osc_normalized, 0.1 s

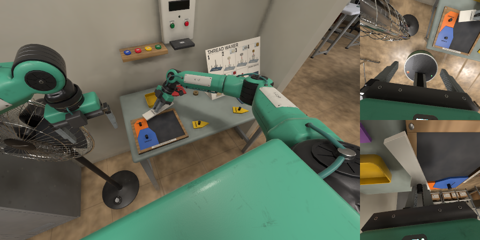R 670 -147 67, -6 62 -78, -99 -12 -2, 15. L 453 96 296, 0 0 -100, 0 -100 0, 110. Camera 124 -34 658, 55 -27 -79, -44 -90 0

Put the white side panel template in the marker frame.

[-0.116, -0.069, -0.003, -0.005, -0.001, 0.300, 1.00, 0.000, 0.000, 0.000, 0.000, 0.000, 0.000, -1.00]
